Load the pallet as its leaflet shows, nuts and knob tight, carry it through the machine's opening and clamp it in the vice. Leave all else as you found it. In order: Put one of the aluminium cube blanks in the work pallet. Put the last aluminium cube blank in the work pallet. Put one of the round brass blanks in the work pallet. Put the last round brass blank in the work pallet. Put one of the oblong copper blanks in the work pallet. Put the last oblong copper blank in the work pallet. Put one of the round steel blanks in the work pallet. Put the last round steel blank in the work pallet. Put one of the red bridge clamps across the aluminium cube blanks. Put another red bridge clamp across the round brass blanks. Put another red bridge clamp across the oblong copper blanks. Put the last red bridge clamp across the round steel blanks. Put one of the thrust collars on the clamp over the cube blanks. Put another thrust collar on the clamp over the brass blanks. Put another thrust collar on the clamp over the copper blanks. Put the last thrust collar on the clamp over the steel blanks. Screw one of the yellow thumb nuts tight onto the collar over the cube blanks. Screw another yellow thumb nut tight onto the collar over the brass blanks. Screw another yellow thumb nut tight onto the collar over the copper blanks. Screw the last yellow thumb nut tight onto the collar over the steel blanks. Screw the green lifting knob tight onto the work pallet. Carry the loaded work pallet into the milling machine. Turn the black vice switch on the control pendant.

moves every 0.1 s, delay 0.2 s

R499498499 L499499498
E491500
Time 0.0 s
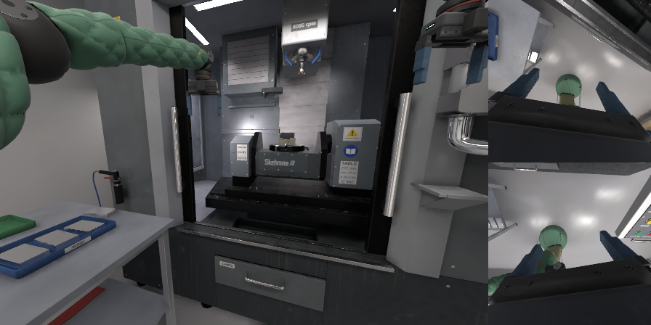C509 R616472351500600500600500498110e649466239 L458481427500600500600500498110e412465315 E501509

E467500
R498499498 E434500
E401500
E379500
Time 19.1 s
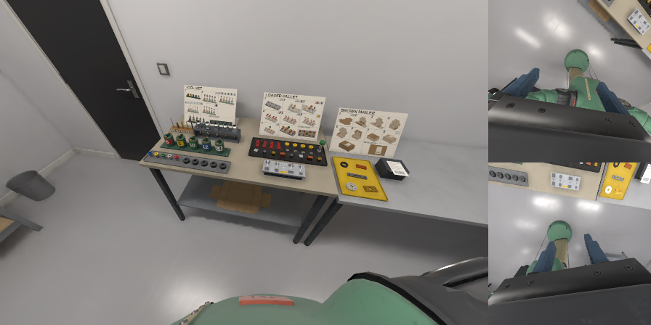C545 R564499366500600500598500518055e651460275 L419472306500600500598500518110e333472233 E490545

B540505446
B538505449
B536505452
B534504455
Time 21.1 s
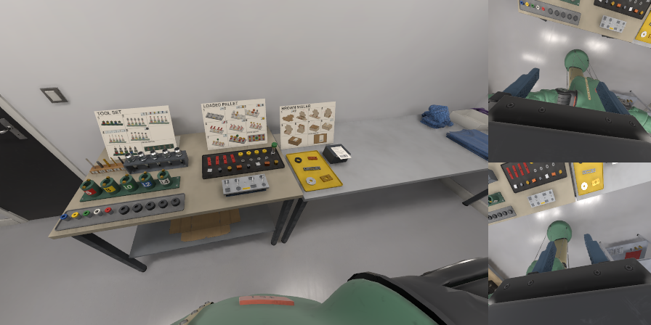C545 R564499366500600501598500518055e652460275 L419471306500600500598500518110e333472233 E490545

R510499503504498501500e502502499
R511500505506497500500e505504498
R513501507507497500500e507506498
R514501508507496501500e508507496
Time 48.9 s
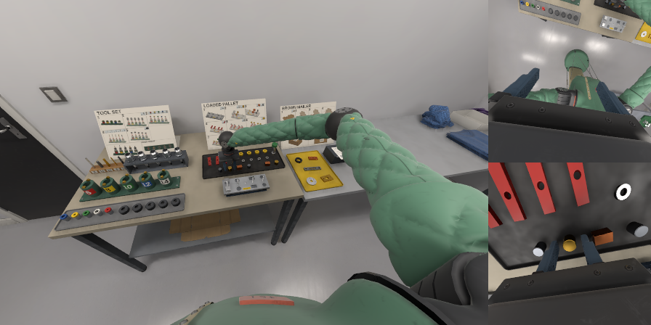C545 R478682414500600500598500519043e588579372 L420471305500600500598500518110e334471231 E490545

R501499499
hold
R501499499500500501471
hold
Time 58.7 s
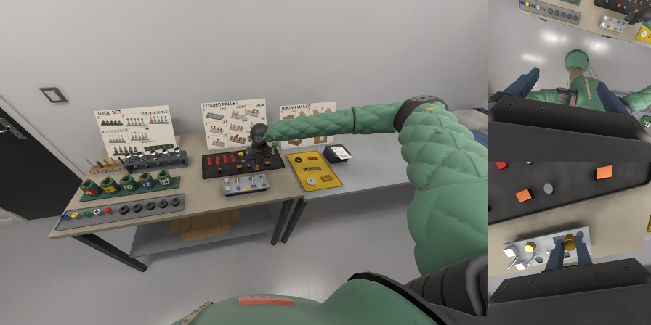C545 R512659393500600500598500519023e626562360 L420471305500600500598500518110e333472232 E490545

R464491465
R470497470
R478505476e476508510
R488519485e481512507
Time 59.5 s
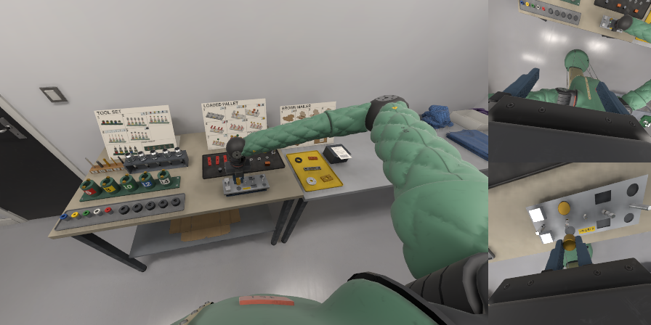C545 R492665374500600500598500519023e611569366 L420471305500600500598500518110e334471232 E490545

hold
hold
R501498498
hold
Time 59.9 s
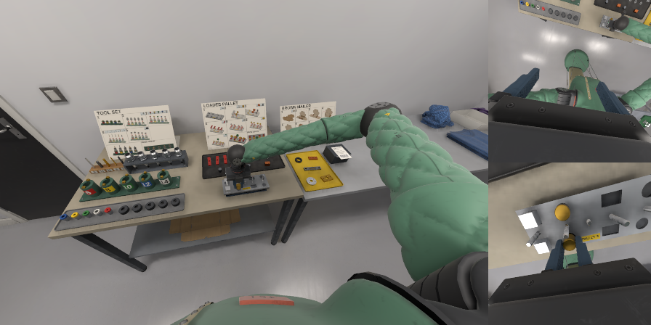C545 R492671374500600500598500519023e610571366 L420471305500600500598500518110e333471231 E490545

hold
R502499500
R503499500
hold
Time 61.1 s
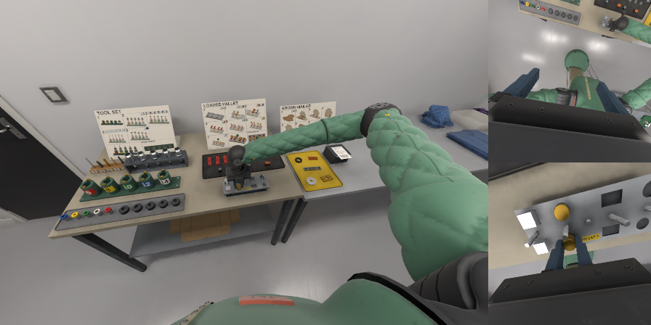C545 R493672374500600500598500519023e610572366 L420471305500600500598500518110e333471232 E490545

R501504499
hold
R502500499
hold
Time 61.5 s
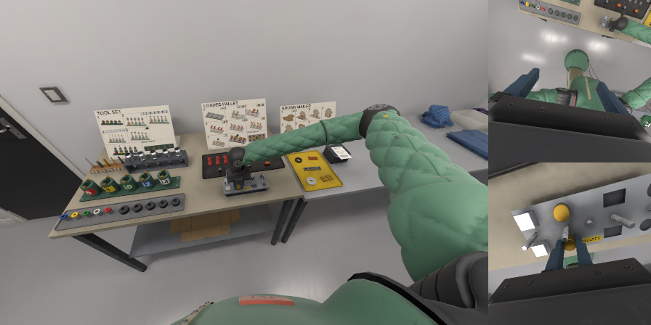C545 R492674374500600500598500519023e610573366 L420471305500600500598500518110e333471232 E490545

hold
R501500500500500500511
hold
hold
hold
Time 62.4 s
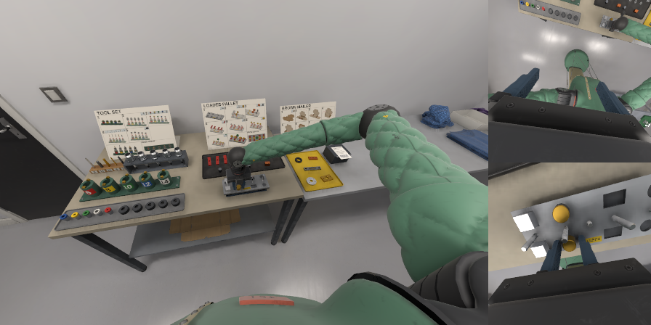C545 R493673374500600500598500519034e611572366 L420471305500600500598500518110e333471232 E490545

R501460507500500500504
R501479521500499500500
R501501536500498500505
R501514546500498500500
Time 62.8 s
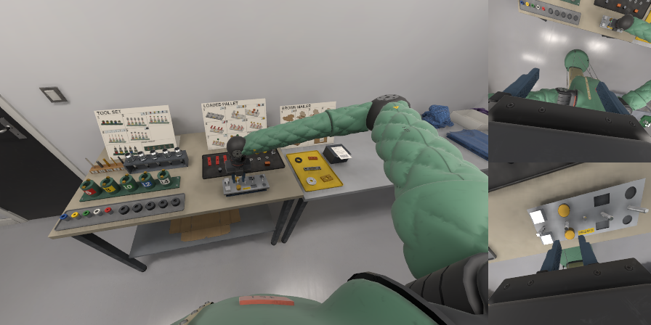C545 R492658377500600500598500519038e612564366 L420471305500600500598500518110e333471232 E490545

R501517548500498500503
R501518549500498500500
R501518548501498500504e481510506
R502518548501498500500e477511507
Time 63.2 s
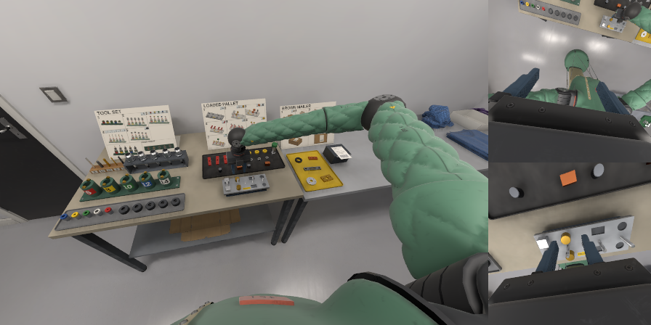C545 R492664396500600499597500522045e607567368 L420471305500600500598500518110e333471232 E490545

R501516545501497500500e478511506
R501510527
R501502508
hold
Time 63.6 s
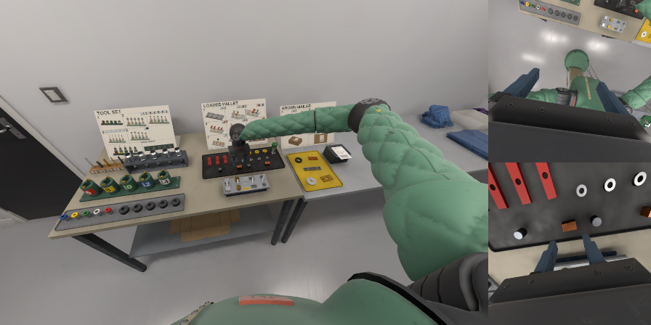C545 R492671414500600499597500525049e602570369 L420471305500600500598500518110e333471231 E490545

hold
hold
hold
R500511499
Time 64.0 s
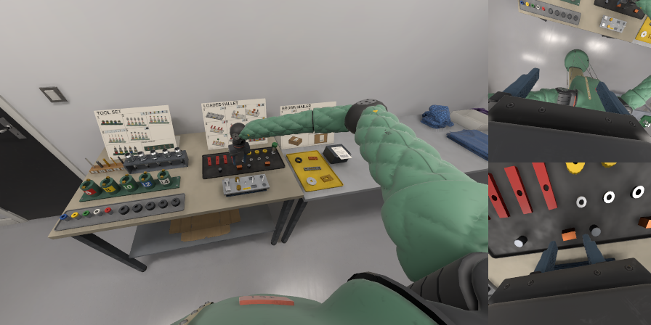C545 R493672417500600500597500526049e601570370 L420471305500600500598500518110e333471231 E490545

R500522499
R501524499
R501517500
R502510499
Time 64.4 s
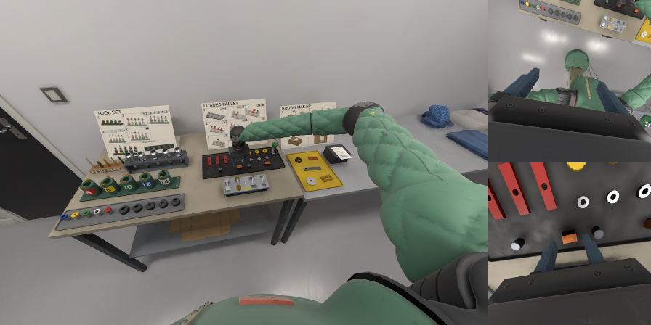C545 R492679417500600500597500526049e599574370 L420471305500600500598500518110e333471231 E490545

hold
hold
R500498499500500500460
R500499499500500500460
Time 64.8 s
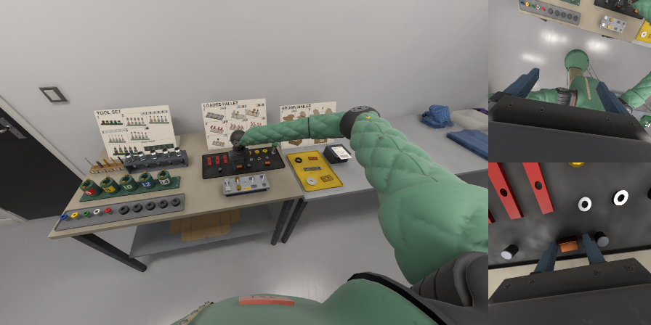C545 R493682417500600500597500526049e599576369 L420471305500600500598500518110e333471231 E490545

R501500499500500500460
R501500499500500500460
R501499499500500500470
hold
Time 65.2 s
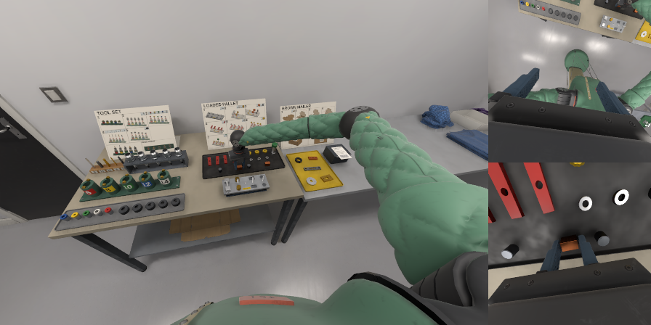C545 R492683417500600500597500526029e599576369 L420471305500600500598500518110e333471231 E490545

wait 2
R501482499
R503468497
R512470483500502500500
R523484466500503500500
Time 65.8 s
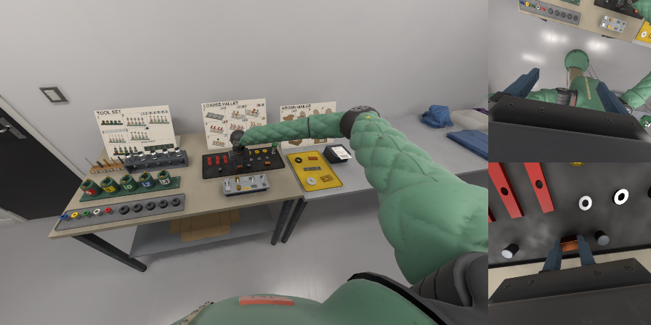C545 R492678416500600500597500526029e600573369 L420471305500600500598500518110e333471231 E490545

R528490459500503500500
R529490459499503500500e531493488
R528491459499503500500
R525493463499503500500
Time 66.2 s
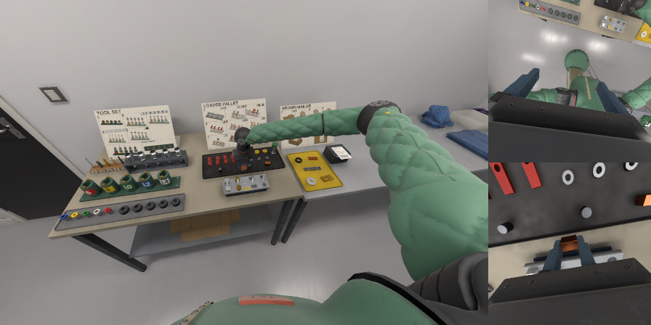C545 R501671403500600500598500522029e615569364 L420471305500600500598500518110e333471231 E490545

R515501476
R505508492
R501507499
hold
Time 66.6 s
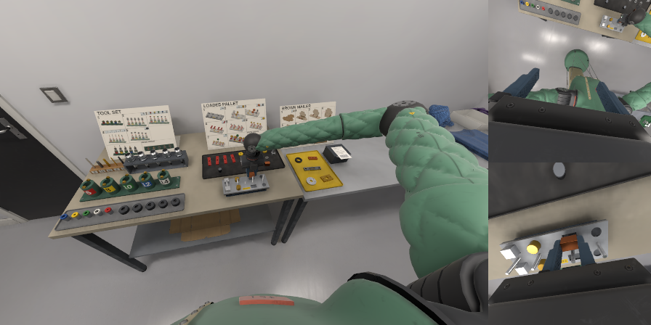C545 R509670391500600500598500519029e623568361 L419471305500600500598500518110e333472232 E490545

hold
hold
R501498498
hold
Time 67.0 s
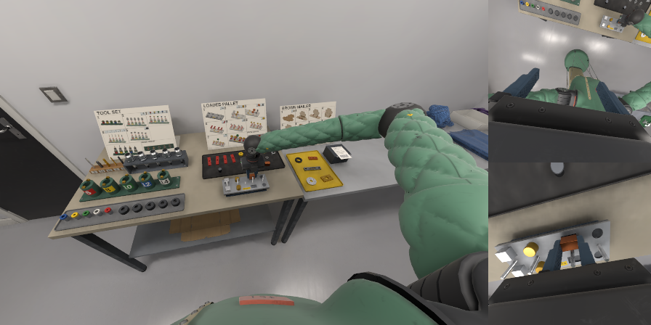C545 R510672391500600499598500519029e623569360 L419471305500600500598500518110e333471231 E490545

R500499499
R500499499
R500498499
hold
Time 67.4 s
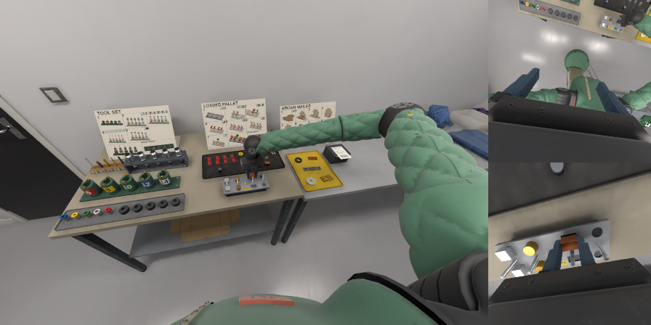C545 R509672391500600499598500519029e622569361 L420471305500600500598500518110e333471232 E490545

hold
hold
R501500499
R501501499
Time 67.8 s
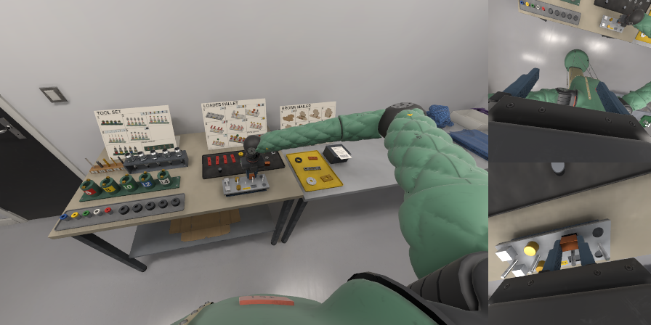C545 R509672391500600499598500519029e622569361 L420471305500600500598500518110e333471231 E490545

R501502499
R501502499
R500504499
R500504499501500500500
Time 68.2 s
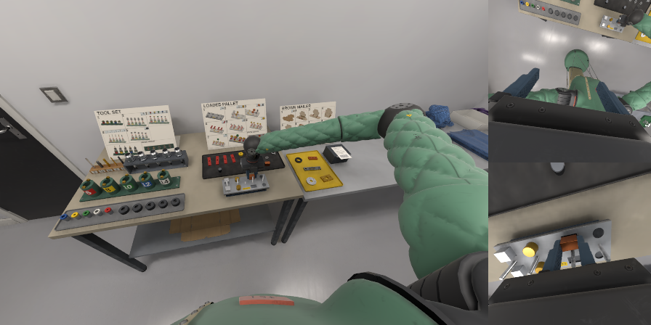C545 R509673391500600499598500519029e622569361 L419471305500600500598500518110e333471232 E490545

R501502499
hold
hold
hold
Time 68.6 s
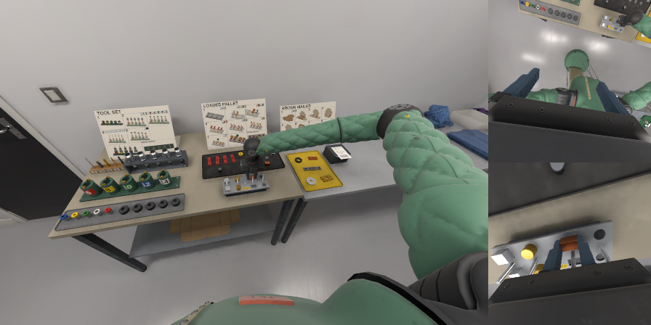C545 R509674391500600500598500519029e622570361 L420471305500600500598500518110e333471232 E490545

R501500499500500500511
hold
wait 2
R500496499
R500483499
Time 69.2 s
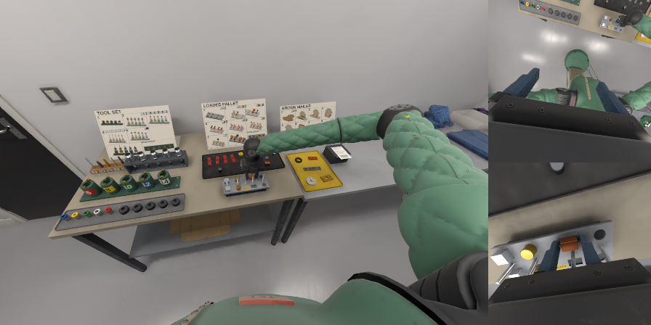C545 R509675391500600500598500519040e622571361 L419471305500600500598500518110e333471232 E490545

R503472502
R514480516500501500500e506490498
R525496530500503500504e506496497
R530505537500503500500e507501496
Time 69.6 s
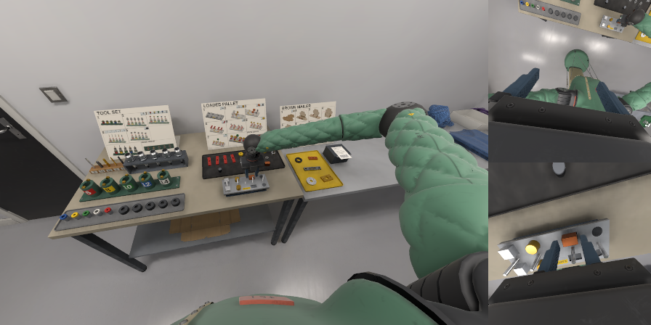C545 R510669391500600500598500519040e623568360 L420471305500600500598500518110e333471231 E490545

R531506539500503500500e505502497
R530505539500503500503
R530504538500503500505
R530505538
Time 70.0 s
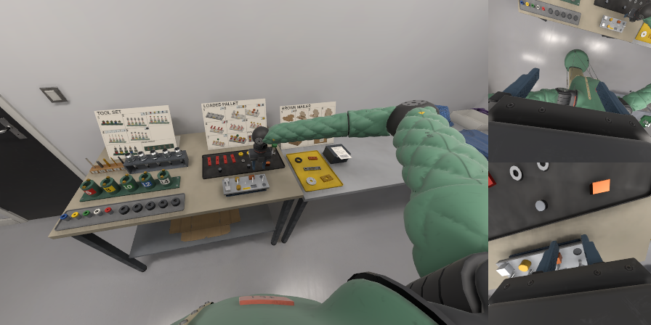C545 R522670408500600500599500514047e628566358 L419471305500600500598500518110e333471232 E490545

R528504536501502500500
R517502520501502500500
R507500507
hold
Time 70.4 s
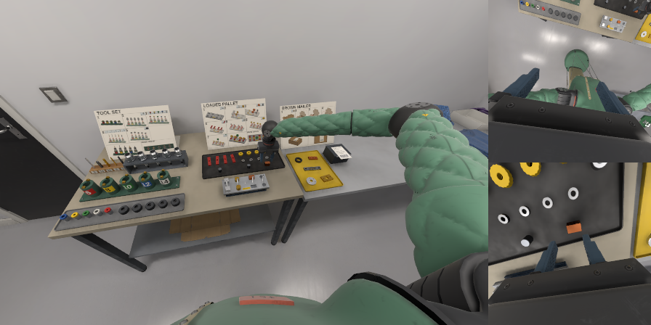C545 R533672423500600499599500511049e629567357 L420471305500600500598500518110e333471231 E490545

hold
hold
hold
R500510499
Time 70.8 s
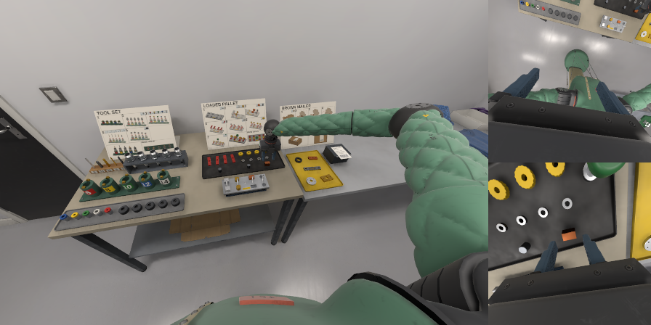C545 R535672425500600500599500510049e630567357 L420471305500600500598500518110e333471231 E490545

R500521499
R500524498
R500518499
R501509499
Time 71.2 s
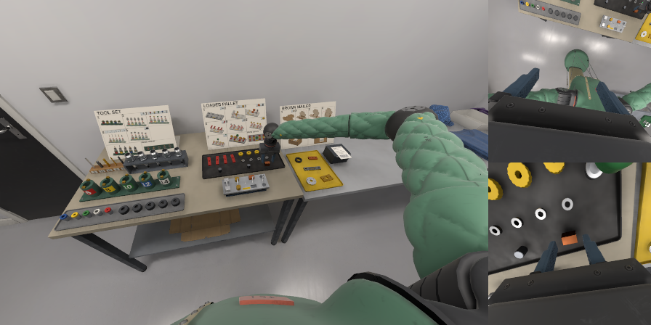C545 R534678425500600500599500510049e628570357 L420471305500600500598500518110e333471232 E490545

hold
hold
R500499499500500501460
R500499499500500501460
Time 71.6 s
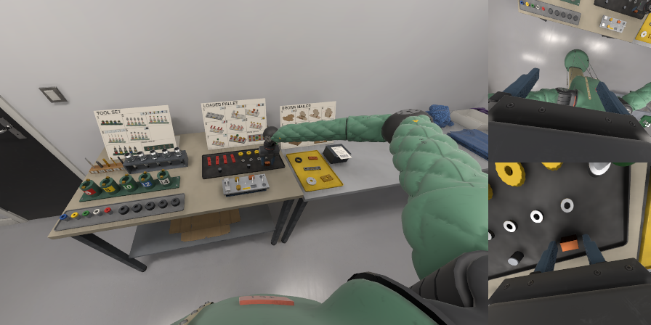C545 R534682425500600500599500510049e627572357 L420471305500600500598500518110e333471231 E490545

R501499499500500500460
R501499499500500500460
R500499499500500500490
R500499499500500500490
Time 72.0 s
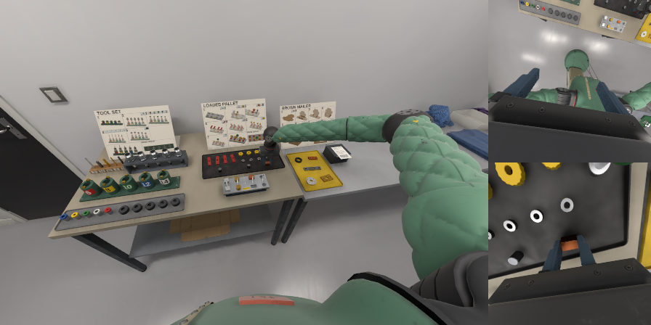C545 R535682425500600500599500510029e628573357 L420471305500600500598500518110e333471231 E490545

R500499499500500500490
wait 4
R500483499e497492503
R499467497
R494465487
R489472474500499500500
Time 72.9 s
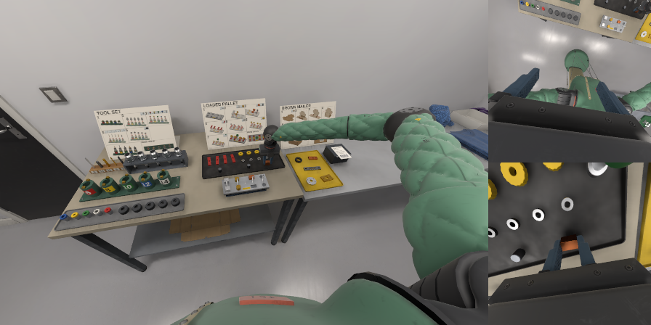C545 R534676424500600500599500510029e629569357 L420471305500600500598500518110e333471231 E490545

R484478465500498500500
R481481460500497500500
R480484457
R480485458499498500500
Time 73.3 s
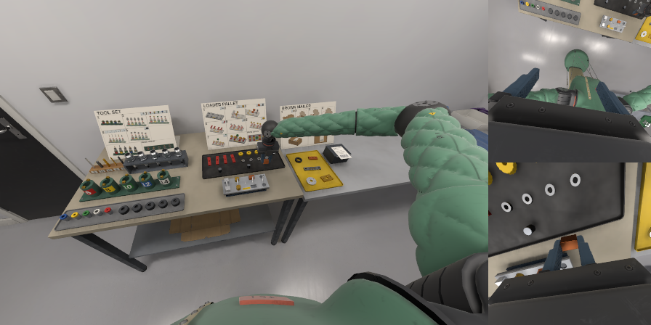C545 R529667413500600500599500512029e632565356 L420471305500600500598500518110e333471231 E490545

R480484458499498500500e494495504
R480483458500497500500e492495505
R480484459e493495505
R481486458499498500500
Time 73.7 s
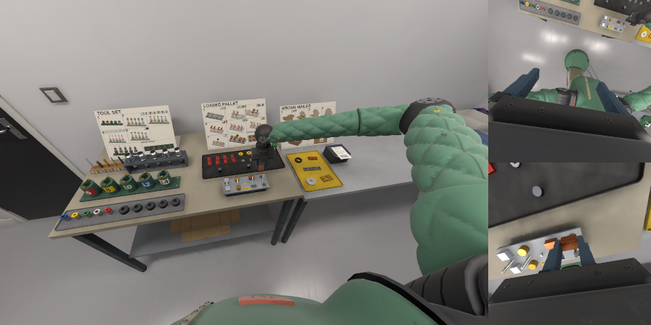C545 R519660393500600500599500516029e632562355 L420472305500600500598500518110e333472232 E490545

R484493465499498500500
R488504474
R494518486
R499529494
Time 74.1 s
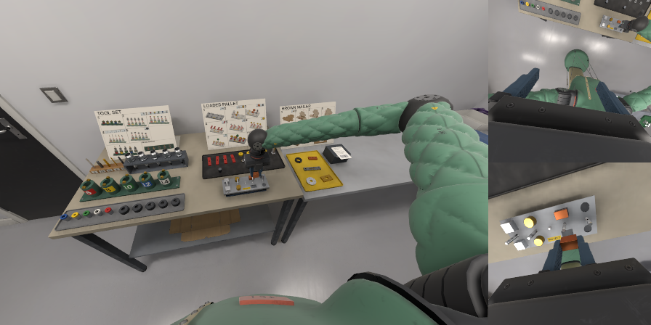C545 R513657380500600500598500518029e631561357 L419471305500600500598500518110e333472232 E490545

R501531499
R501526499
R501514499
hold
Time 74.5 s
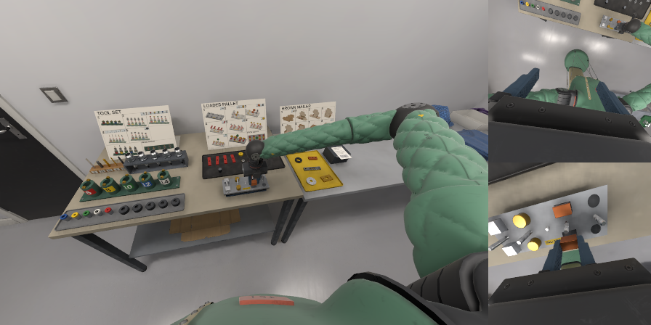C545 R512671378500600499598500518029e628569358 L419471305500600500598500518110e333472232 E490545

hold
hold
R501500499e495499503
R501501500
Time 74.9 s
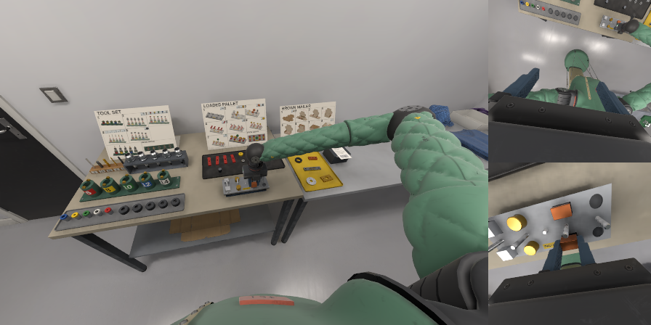C545 R512672377500600499598500518029e628570358 L420471305500600500598500518110e333472232 E490545

R501502500
R501502499
R501503499
R501504499
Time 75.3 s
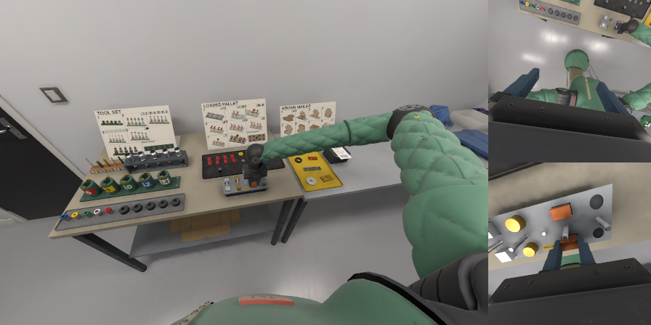C545 R512673377500600499598500518029e627570358 L419471305500600500598500518110e333471232 E490545

hold
hold
hold
R500500499500499500511
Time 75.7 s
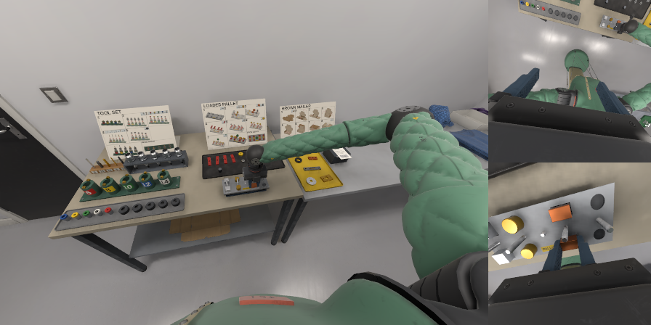C545 R512674378500600499598500518029e627570358 L419471305500600500598500518110e333472232 E490545

hold
R501500499500500500500
hold
R501496500
R500483499
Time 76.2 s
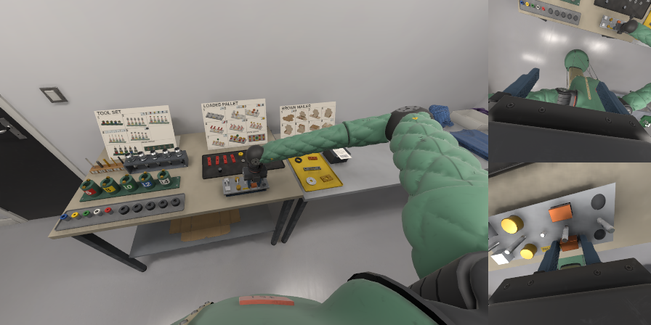C545 R512675377500600499598500519040e627571358 L419471305500600500598500518110e333472232 E490545

R500472502
R498479521
R496494541
R494502550e478502512
